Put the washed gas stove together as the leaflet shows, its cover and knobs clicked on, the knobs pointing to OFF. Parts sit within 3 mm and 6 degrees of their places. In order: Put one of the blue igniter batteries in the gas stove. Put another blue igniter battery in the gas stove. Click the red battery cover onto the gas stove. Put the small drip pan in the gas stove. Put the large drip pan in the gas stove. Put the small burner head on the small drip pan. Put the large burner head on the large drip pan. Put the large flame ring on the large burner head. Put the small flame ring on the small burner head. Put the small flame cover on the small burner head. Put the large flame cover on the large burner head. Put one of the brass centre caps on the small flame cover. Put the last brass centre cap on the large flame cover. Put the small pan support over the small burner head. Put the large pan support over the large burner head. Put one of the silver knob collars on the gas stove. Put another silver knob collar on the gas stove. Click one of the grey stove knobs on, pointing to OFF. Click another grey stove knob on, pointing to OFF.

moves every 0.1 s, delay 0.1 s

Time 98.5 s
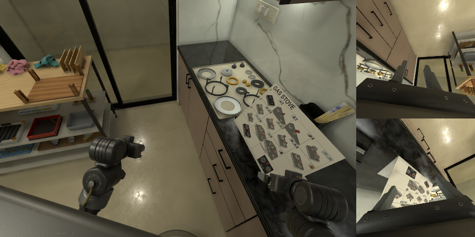C550 R590648305514583554403500525102e575646211 L459648338514583554403500524044e426645249

B500500512
B500500527
L498500500 B500500542
R498500501 B500500554
B500500563
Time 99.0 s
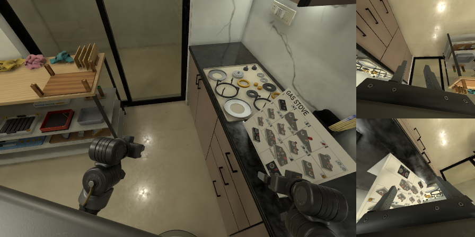C550 R590648305514583554403500525102e574646210 L458648338514583554403500524044e426645250

R499500501500499500500 B500500570
L500500499 B500500575
B500500577
L499500499 B500500577
B500500572
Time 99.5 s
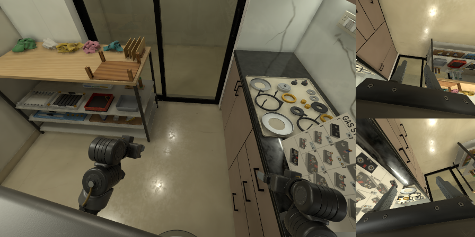C550 R590648305513583555403500524102e574646210 L458648337514583554403500524044e427645251

B500500566
B500500557
L501500500 B500500546
R501500499 B500500532
B500500518
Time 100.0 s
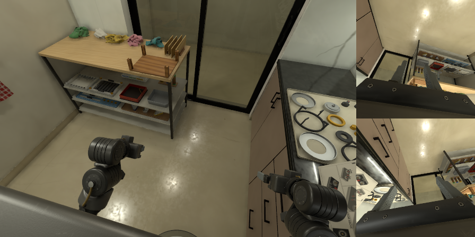C550 R590648305513583554403500524102e575646212 L459648337514583554403500524044e426645248

R501500499 L501499501 B502500506
R501500499500501500500 L502499501 B507500500
R501500500 B515500499
B524500499
B533500500
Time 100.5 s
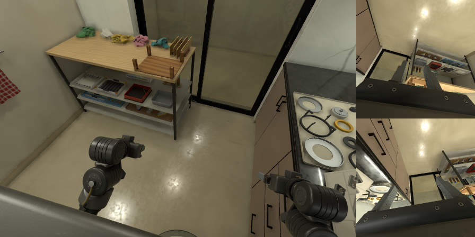C550 R590647305514583555403500525102e575646213 L459648338514583555403500524044e426645250

B541500500
B549500500
B556500500
B560500501
B564500501
